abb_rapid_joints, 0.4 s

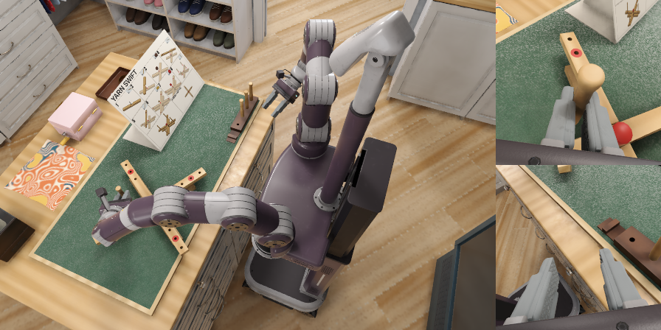R joints 69 7 43 108 -138 -70 -162, 258 -309 151, 40 71 -58, 87 -50 -1, 46. L joints 24 37 31 65 -114 -62 -124, 592 231 154, 43 -69 -58, -85 -53 1, 13. Torso joints 765. Base. Camera -36 528 1214, 22 -46 -86, -92 -39 -3
T_ROB_R: MoveAbsJ [69.1,7.0,43.5,107.6,-137.8,-69.7,-161.7], vmax, fine, tool0;
T_ROB_R: g_MoveTo 46.2;
T_ROB_L: MoveAbsJ [24.3,36.8,30.8,65.2,-113.6,-61.6,-123.8], vmax, fine, tool0;
T_ROB_L: g_MoveTo 13.3;
Set_torso [764.9];
Set_base [0.0,0.0,0.0];

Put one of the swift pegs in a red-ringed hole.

T_ROB_L: MoveAbsJ [32.3,52.5,21.6,50.1,-120.0,-69.7,-117.8], vmax, fine, tool0;
T_ROB_L: g_MoveTo 0.5;
